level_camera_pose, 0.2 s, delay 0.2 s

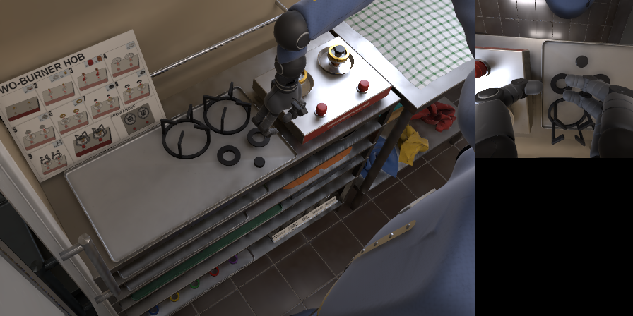R 166 1119 811, 0 100 0, -83 0 -56, 35, tips 0 -29 158, 15 28 160, -15 27 161. Base. Camera 1229, 4 85 53, 100 -4 0
R542780453500600500417500444035t500500500i500500500m500500500 B500500500

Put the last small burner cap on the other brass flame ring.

R530790437500600500417500444035t500500501m500499500
